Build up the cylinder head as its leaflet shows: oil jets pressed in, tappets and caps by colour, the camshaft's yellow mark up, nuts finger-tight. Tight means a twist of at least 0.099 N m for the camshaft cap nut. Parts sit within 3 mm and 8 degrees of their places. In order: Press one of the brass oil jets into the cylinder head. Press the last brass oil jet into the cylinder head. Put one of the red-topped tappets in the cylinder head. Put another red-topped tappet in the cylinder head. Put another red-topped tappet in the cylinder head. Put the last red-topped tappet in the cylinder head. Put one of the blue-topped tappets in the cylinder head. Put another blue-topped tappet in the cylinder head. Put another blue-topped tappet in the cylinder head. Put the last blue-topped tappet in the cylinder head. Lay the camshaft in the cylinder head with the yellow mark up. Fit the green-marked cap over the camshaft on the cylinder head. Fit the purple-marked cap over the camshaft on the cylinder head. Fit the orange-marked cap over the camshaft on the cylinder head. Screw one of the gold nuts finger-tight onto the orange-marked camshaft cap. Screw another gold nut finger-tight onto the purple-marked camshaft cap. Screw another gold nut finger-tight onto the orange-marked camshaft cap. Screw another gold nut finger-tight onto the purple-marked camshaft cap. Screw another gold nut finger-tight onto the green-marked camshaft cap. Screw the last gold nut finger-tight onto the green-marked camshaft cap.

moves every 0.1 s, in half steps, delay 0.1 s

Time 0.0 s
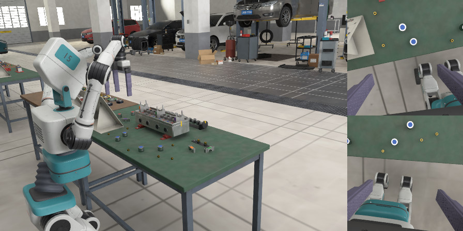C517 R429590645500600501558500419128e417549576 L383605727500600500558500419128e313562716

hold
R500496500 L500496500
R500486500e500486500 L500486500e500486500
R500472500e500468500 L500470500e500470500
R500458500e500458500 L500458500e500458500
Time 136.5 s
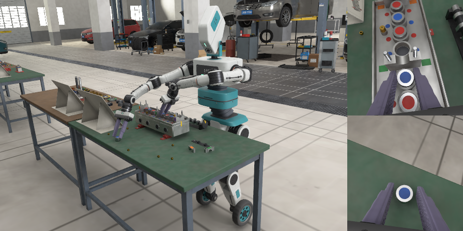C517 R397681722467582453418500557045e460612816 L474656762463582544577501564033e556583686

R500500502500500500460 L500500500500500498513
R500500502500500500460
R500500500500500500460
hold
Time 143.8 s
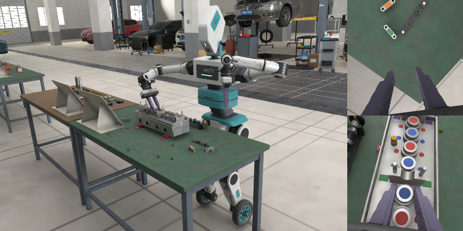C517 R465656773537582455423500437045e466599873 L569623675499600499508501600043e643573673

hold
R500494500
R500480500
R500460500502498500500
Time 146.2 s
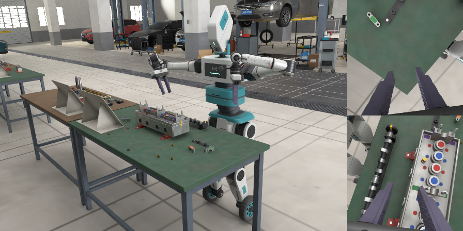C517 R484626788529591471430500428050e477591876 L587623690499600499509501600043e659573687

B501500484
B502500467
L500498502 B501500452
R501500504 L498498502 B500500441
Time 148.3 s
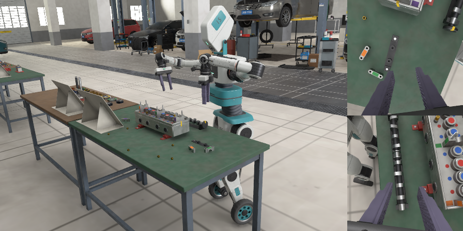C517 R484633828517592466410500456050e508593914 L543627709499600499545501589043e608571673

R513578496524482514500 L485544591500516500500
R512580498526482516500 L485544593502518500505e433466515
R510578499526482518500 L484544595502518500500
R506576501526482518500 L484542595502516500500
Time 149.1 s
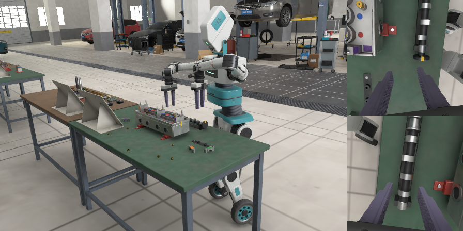C517 R487664828500600500423500436050e499600902 L537646750500600499566501575048e570560686

R500514500 L483546592502516500500e404502565
L484550587504516501500e412516566
L488562567504516501500e430524555
L492568543502514502500e446534539
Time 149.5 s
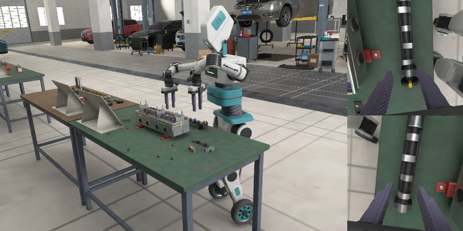C517 R487666828500600500423500436050e499601901 L534660769501600500576500565048e551562700

L495556520e467532521
L497538506e485520508
L498520500
hold
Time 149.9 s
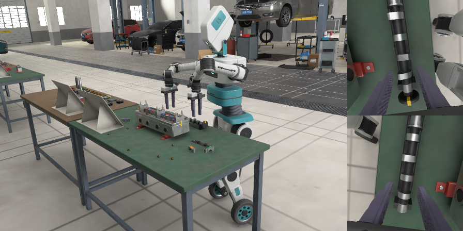C517 R487666828500600500423500436050e499601902 L534667771500600500577500564048e546567704

hold
hold
R498516502 L498514502
R494536501500500500493 L493532503500500500495
R492550503 L491546505
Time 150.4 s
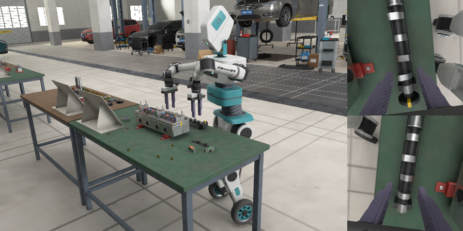C517 R486670828500600500423500436050e500602902 L533670771500600500577500564048e545569704

R494554501500500502488 L493552505500502500490
R498544502 L498544502
R500530500 L500528500500500500500
R500516500 L500514500
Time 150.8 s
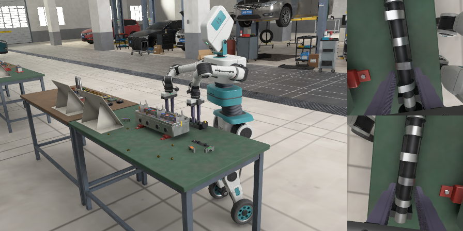C517 R485679828500600500423500436038e500606901 L532679771500600500577500563038e542575706

hold
hold
R500500500500500500462 L500500500500500500462
hold
hold
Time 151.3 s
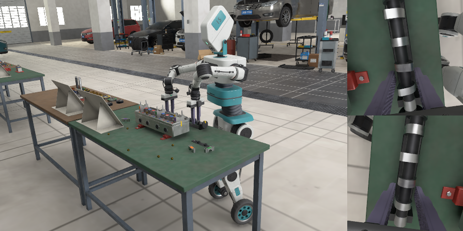C517 R485680828500600500423500436037e500606901 L532680771500600500577500563030e542576706

hold
hold
hold
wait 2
R500480500 L500480500
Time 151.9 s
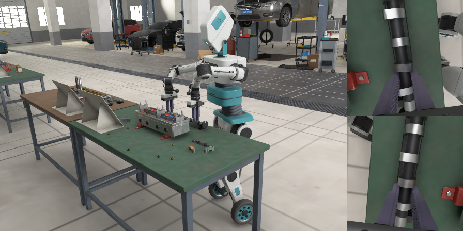C517 R485680828500600500423500436023e500606901 L532680771500600500577500563022e542576706

R500456500 L500456500e510468497
R498424500 L500424500e522448491
R500404500 L500400500e530440488
R498392500 L498392498e534444487
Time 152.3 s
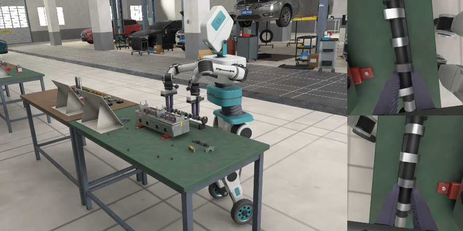C517 R485667828500600500423500436023e500601902 L532666771501600500577500563022e546567705

R496394497500500500500 L496396497e535450485
R487400490 L489402490e537458483
R477406480 L479406481e537466483
R462416466 L462416466e535476479
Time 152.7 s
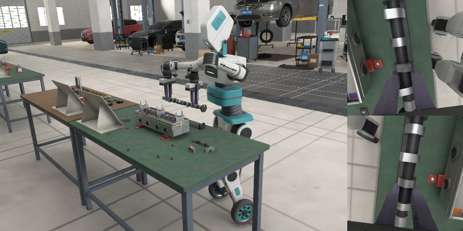C517 R483645826500600500423500436023e497593898 L529645769501600500577500563022e553558701

R448430456 L448430454e531486478
R437450447e477456438 L437450447e523500479
R430468441e479460434 L432468442e512508484
R426482437e482476429 L428482439e506512487
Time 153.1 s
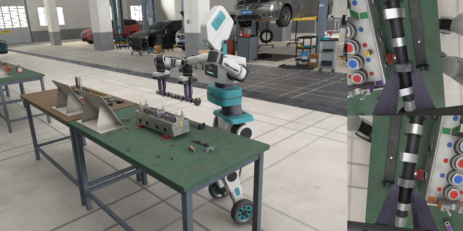C517 R469635815501600500423501436023e491585884 L516634758501600500577499563022e558557697

R426492437e485488423 L426492437e499516492
R426496437e487492419 L426496437e495518495
R428498439e492492416 L428498439e490516501
R439508449e496498429 L441508449e488516502
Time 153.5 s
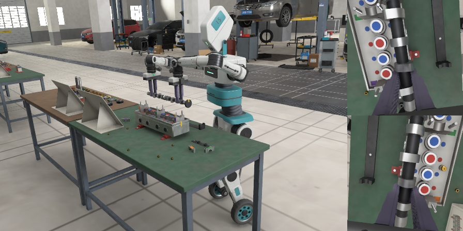C517 R453634802502600500423502437023e488583866 L500634745501600501578499563022e556561696

R453522461e500506445 L455522461e486520502
R469538475e500514470 L471536478e488522500
R484546488e500520488 L484544488e490522501
R492540497e498520500 L494538497e492516501
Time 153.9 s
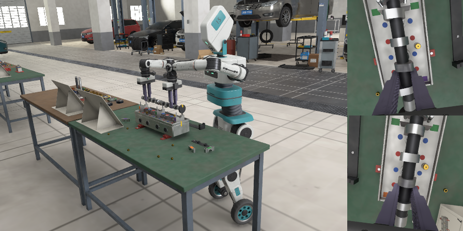C517 R446644796501600500423501437023e488586857 L492644739500600500578500563022e554566695

R498528500e499516504 L500524500e494514499
R502510500e499506504 L502508502e498504500
R502500500
L502492500
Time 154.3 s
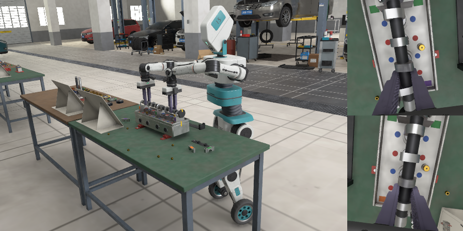C517 R446647796501600500423500436023e488588857 L492647739500600500577500563022e553568695

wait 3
R502492502 L504490503
R504492503
hold
hold
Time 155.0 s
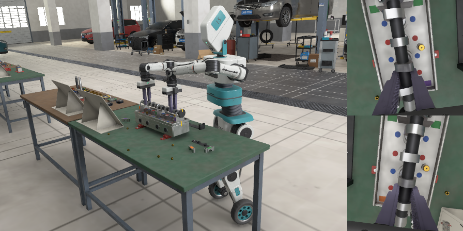C517 R446647796501600500423500436023e488588858 L493647739500600500577500563022e553568695

L502492500
hold
L502494500
R502498500 L502498500
R502502500500500502500 L504500501
R502504500 L504502501
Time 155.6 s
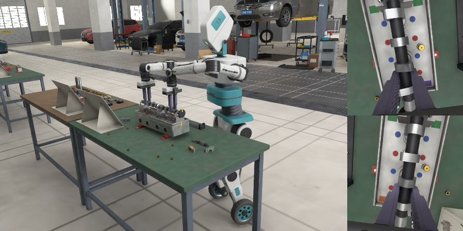C517 R446648796501600500423500437023e488588858 L493648739500600500578500563022e553569695

R500504500 L502502500
R500504500 L502502500
R500504500 L502502500
R502504500 L504504503
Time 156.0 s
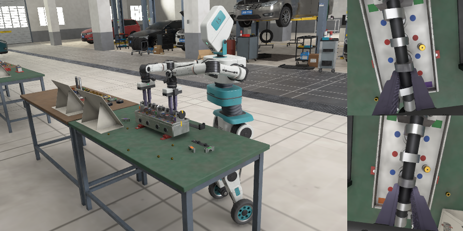C517 R446650795501600500423500436023e488590858 L493650739500600500577500563022e553570695

R502504502 L504504503
R502504500 L502502500
R500504500 L502500500
R500504500 L502502500
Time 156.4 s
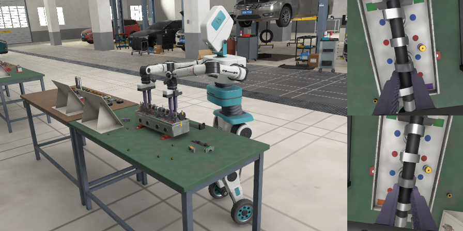C517 R446653795501600500423500436023e488591858 L493652739500600500577500563022e553571695

R500504500 L502502500
R502504500 L502502500
R502506500 L502506500
R502510500 L502510500
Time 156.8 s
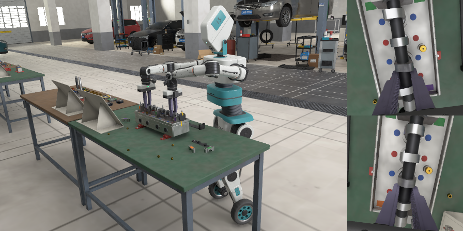C517 R446653795500600499423500436023e488591858 L493653739500600500577500563022e552571695

R500496500 L502494500
hold
hold
hold
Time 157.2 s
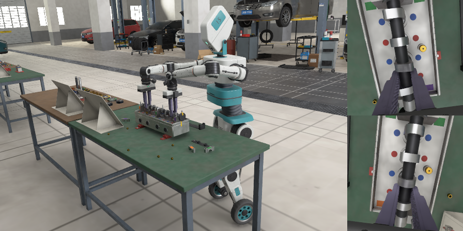C517 R446653795500600500423500436023e488591858 L493653739500600500577500563022e552571695

hold
hold
R500500500500500502517 L502500500500500500517
hold
hold
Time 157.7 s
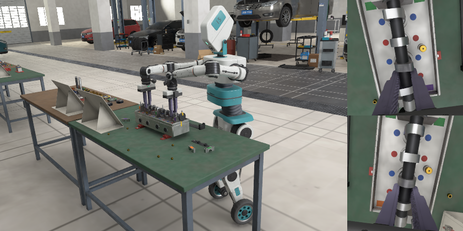C517 R446653795500600499423500436023e488591858 L493653739500600500577500563038e552571695

hold
hold
hold
R500488500 L500490500
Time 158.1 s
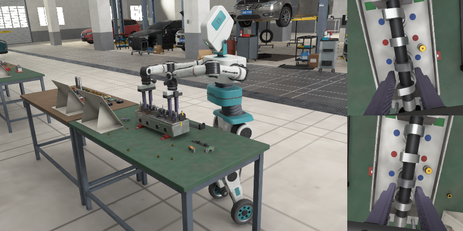C517 R446653795500600499423499436040e488591858 L493653739500600500577500563039e552571695

R500468500 L500472500
R502440500500506500500 L507448491500496500500
R502412500500514500500 L518430474500490500500
R505398505500522498500 L535436453500480500500e549470471
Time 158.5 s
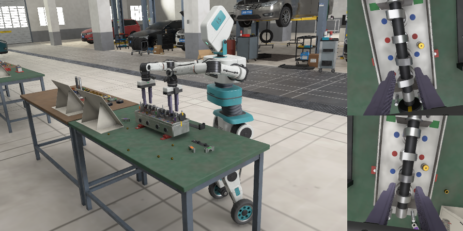C517 R446641796499600499420499440040e488586857 L495643736500600500575500566039e556567693

R510398516502532498500 L548464432500468500500e565480459
R525418538502538500503e503456537 L558488421500462498503e574496452
R541450565500540500500e504464581 L560498418500460498500e578506453
R552478586500540500504e509478606 L558498417500460500500e581510457
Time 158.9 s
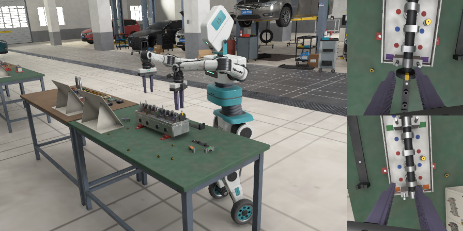C517 R451623803499600500407499464043e489576866 L506638720499600501555500584043e572566682

R557494593500540498500e518482612 L560500418500460498500e580514463
R560502591500540498500e525490607 L561504416498460498500e579518469
R560502591501542496500e530500599 L559510415498460498500e579522473
R559502593501542496500 L558514419500460500500e576526479
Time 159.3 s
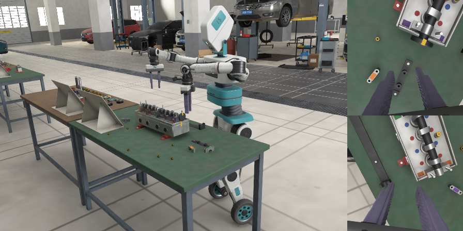C517 R464622823498600500400498494044e495574890 L519639701499600501527500596042e590570675

R559502593501540496500 L558522419498460500500
R560502591502540498500 L558530419498460498500
R560500591502540498500 L555536423500462498500
R558502589501538496500 L553544425500462498500
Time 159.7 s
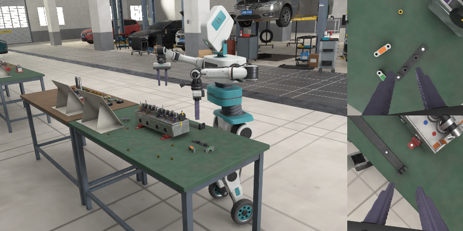C517 R477622843498600500403498525044e505577909 L531645684499600501497499600042e606578671

R555502585501536496500 L551550426498460500500
R544502571500528498500 L546558432498460500500
R531500549 L543566441498462500500
R516500527 L533574456498464500500
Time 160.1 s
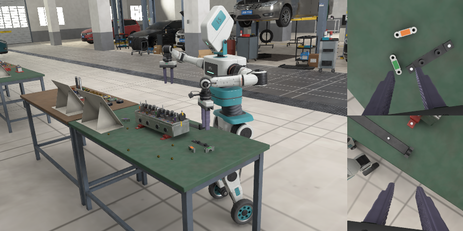C517 R487622858499600500410499543044e517581922 L543660668500600500464500593042e617585671

R507502509502500498500 L518578472500466500500
L506568487500476500500
L501548496498490500500
L500526500
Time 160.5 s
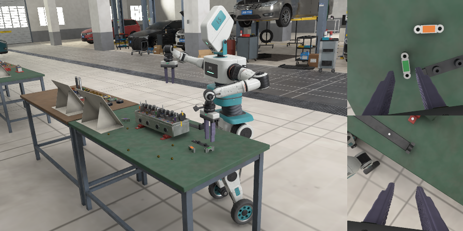C517 R488623859500600501410499543044e518581922 L544673665500600500451500587042e617588671

hold
hold
L500500502
hold
L500500500
